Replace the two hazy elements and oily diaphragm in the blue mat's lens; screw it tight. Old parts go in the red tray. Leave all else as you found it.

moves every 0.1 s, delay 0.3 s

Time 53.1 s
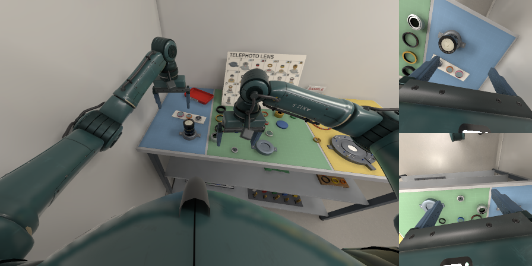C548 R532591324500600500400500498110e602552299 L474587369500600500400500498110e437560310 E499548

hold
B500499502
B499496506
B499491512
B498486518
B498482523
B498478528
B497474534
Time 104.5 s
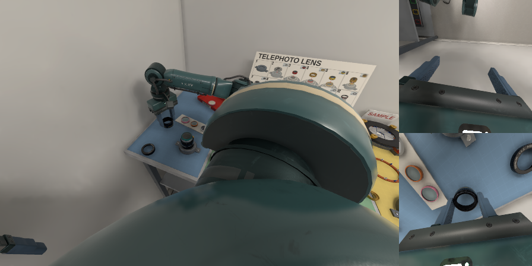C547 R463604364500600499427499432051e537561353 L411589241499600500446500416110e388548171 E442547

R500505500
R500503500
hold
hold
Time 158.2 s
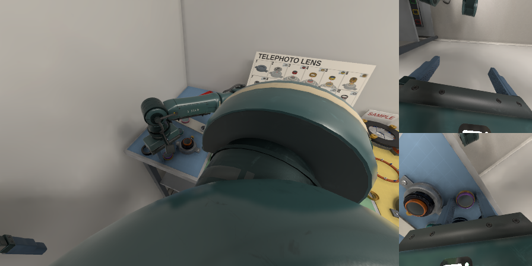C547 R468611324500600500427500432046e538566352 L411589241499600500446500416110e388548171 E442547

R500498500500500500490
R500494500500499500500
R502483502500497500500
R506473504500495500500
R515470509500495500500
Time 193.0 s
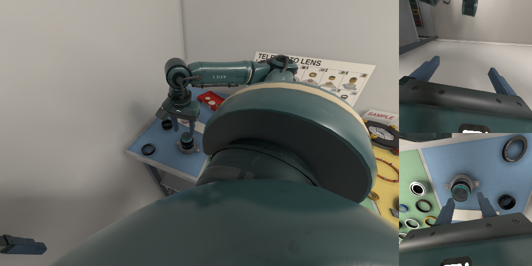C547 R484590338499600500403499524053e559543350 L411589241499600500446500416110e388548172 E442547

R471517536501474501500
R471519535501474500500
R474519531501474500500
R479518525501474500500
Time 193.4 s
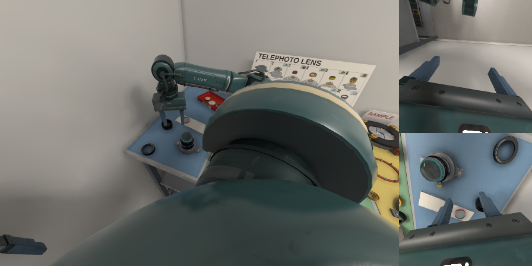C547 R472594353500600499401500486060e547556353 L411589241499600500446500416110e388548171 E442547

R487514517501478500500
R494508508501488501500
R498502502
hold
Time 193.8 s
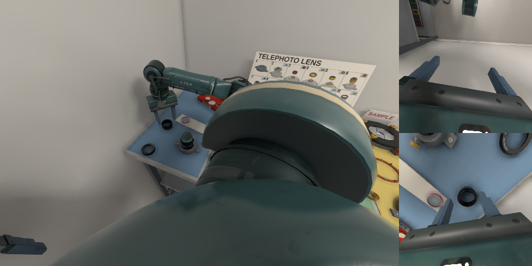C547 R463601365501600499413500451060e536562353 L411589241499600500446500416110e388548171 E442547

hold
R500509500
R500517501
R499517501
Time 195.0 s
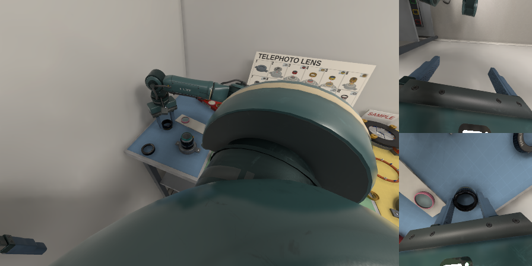C547 R461609366500600500416500445052e535564353 L411589241499600500446500416110e388548171 E442547

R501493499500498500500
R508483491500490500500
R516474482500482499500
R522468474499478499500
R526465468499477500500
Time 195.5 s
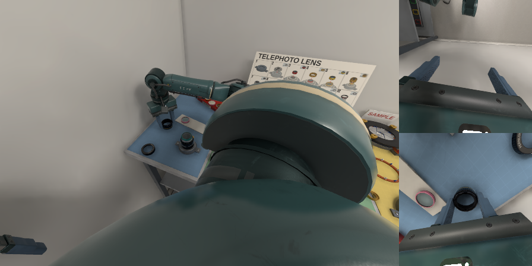C547 R462607365500600500418500443051e535563353 L411589241499600500446500416110e388548171 E442547

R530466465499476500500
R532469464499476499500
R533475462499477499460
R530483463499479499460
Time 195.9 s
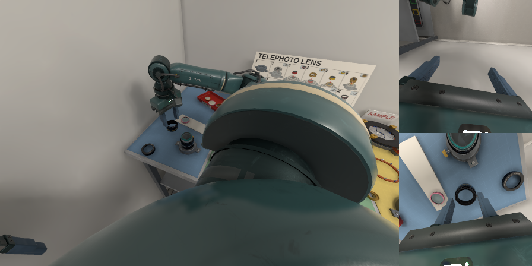C547 R472593353499600501441500420052e544556354 L411589241499600500446500416110e388548171 E442547

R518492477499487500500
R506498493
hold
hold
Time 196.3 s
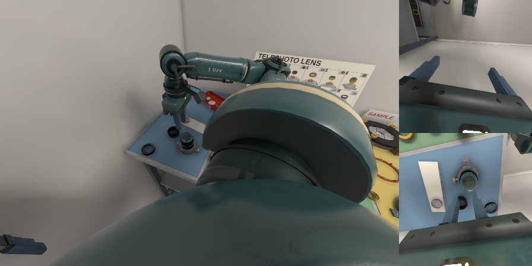C547 R484583338500600501469501405025e556545352 L411589241499600500446500416110e388548171 E442547

R492503508500502500500
R483507517500504500540
R477515522500505499540
R476522523500506500540
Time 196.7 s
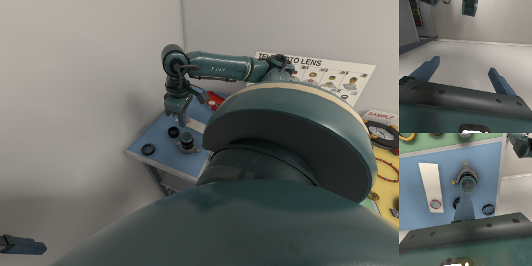C547 R484583338500600500470500405000e557543351 L411589241499600500446500416110e388548171 E442547

R478528521500506500540
R482532518501506500540
R488530512501505500500
R494524506501505500500
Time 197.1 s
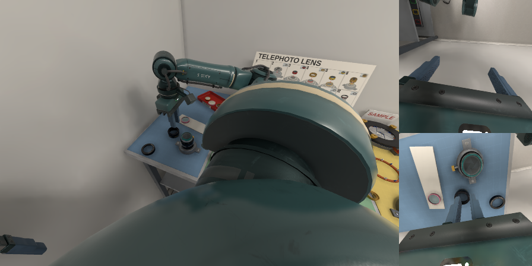C547 R475591348500600499462499407025e549552353 L411589241499600500446500416110e388548171 E442547

R498513502
R499504500500501501500
hold
hold
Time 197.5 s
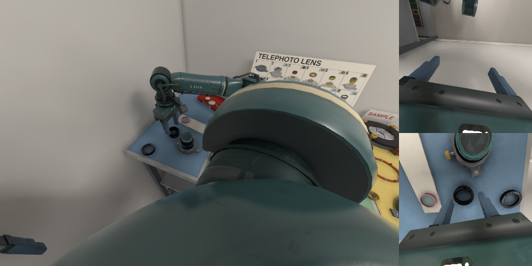C547 R471602352501600500455500410060e545558353 L411589241499600500446500416110e388548171 E442547

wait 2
R501502503
R501505506
R501510505
R500514501
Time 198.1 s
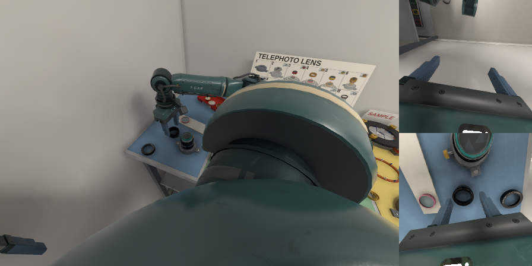C547 R470603352500600500455500411060e545558353 L411589241499600500446500416110e388548171 E442547

R500513499
R500508500
R500504500
R500502500500500500460
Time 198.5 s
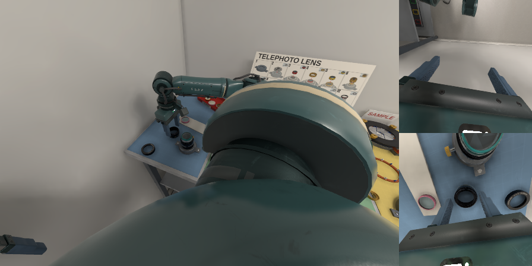C547 R471606354500600500455500411060e546559352 L411589241499600500446500416110e388548171 E442547

R500501500500500500460
R500500500500500500460
R500500500500500500490
R500499500500500500490
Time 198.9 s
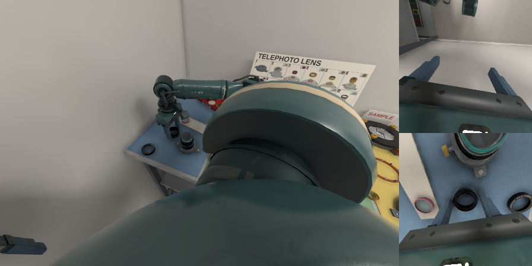C547 R471609353500600500455500411057e546559352 L411589241499600500446500416110e388548171 E442547

R500497500500500500490
R500493500
R502479498500495500500
R504465496500491500500
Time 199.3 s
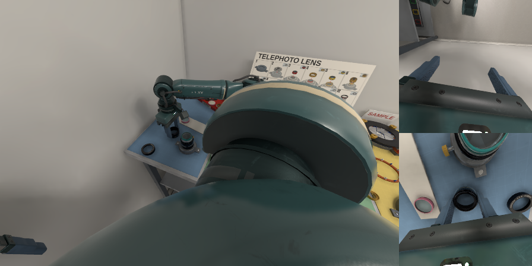C547 R471609353500600500455500411051e546559352 L411589241499600500446500416110e388548171 E442547

R510457488500489500500
R518458480500488499500
R527468471500488499500
R532481465499488500500
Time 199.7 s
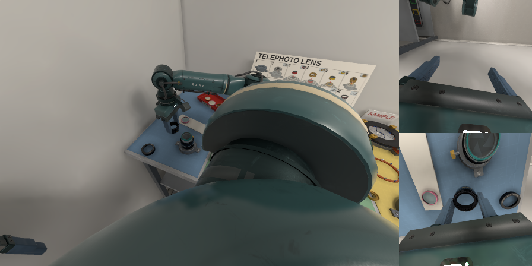C547 R472598352499600500463500407051e546556353 L411589241499600500446500416110e388548171 E442547

R529496468499489500500
R522505476499489499500
R511506487499493499500
R504503496
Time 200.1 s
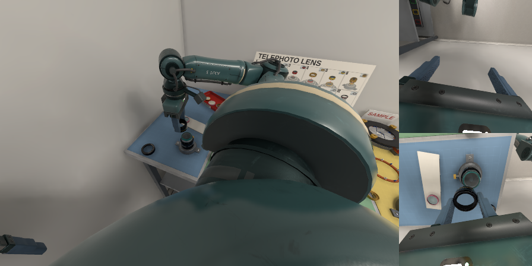C547 R483586339499600501480501402051e555547352 L411589241499600500446500416110e388548171 E442547

hold
R500500500
hold
R499501500
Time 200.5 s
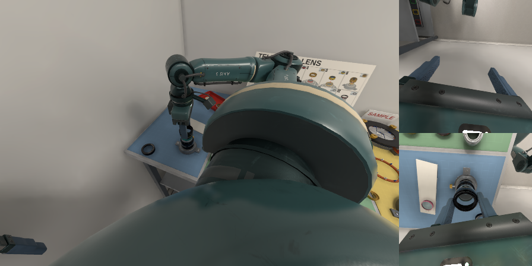C547 R488588335500600500488500401051e561541350 L411589241499600500446500416110e388548171 E442547

R499504500
R500510500
R500515500
R500514500
R500510500
R500505500500500501500
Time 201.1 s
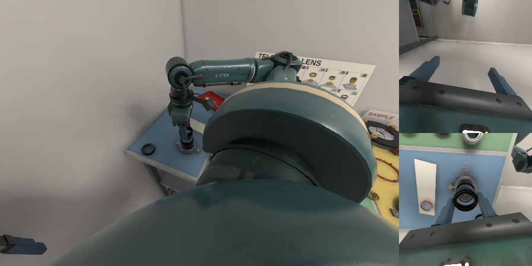C547 R487590335500600500488500401051e561541350 L411589241499600500446500416110e388548171 E442547

R500503500500504501500
R500501500500524500500
R500501500500545500500
R500501500500555500500
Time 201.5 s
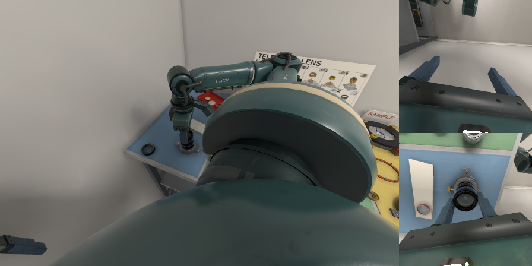C547 R487595335500600500488500401051e561541349 L411589241499600500446500416110e388548171 E442547

R500501500500558500500
R500501500500558500500
R500501500500558500500
R500501500500558500500
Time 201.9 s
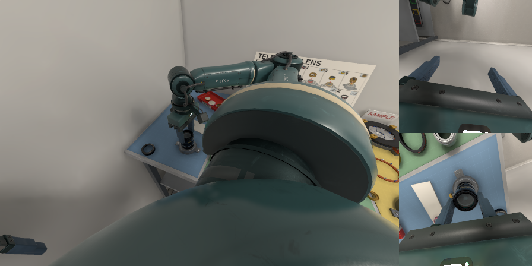C547 R487595335500600500438500421051e561541349 L411589241499600500446500416110e388548171 E442547

R500501500500559500500
R500501500500558500500
R500501500500558500500
R500501500500558499500
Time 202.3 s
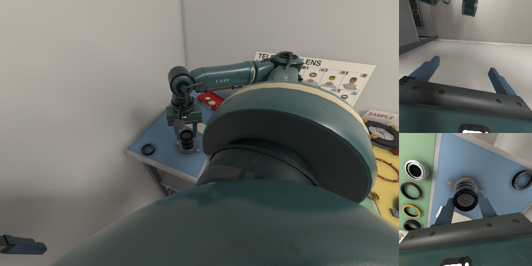C547 R487595335500600500400500494051e561541349 L411589241499600500446500416110e388548171 E442547

R500501500500558499500
R500501500500558500500
R500501500500558500500
R500501500500558499500
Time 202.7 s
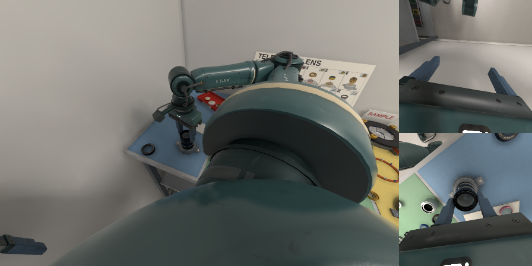C547 R487595335500600500430500572051e561541349 L411589241499600500446500416110e388548171 E442547

R500501500500558499500
R500501500500558500500
R500501500500558500500
R500501500500558500500
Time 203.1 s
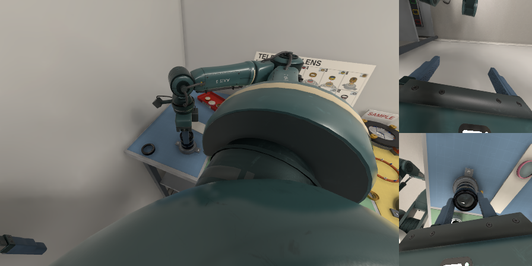C547 R487595335500600500508500600051e561541349 L411589241499600500446500416110e388548171 E442547

R500501500500558500500
R500501500500558499500
R500501500500558499500
R500501500500558500500
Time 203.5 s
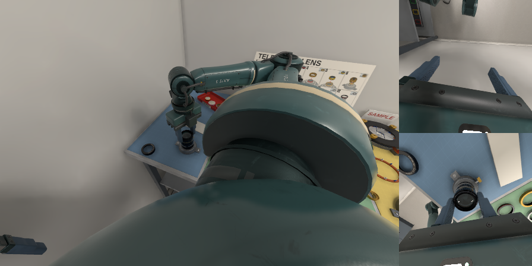C547 R487595335499600500581501559051e562541349 L411589241499600500446500416110e388548171 E442547

R500501500500557499500
R500501500500558499500
R500501500500554500500
R500501500500534499500
